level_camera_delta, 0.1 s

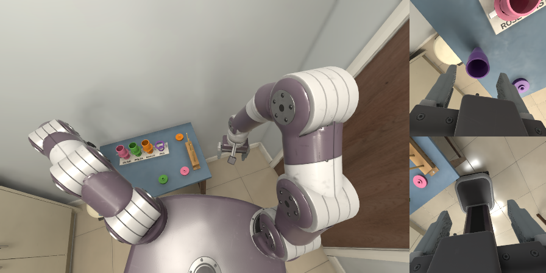R 116 623 319, 0 100 0, 100 0 -9, 94. L -575 773 370, 0 100 0, 90 0 -44, 68. Base. Camera 913, 0 83 56, 100 0 0

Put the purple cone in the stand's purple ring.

R500500500500500500500 L500504500500500500500 B500500500
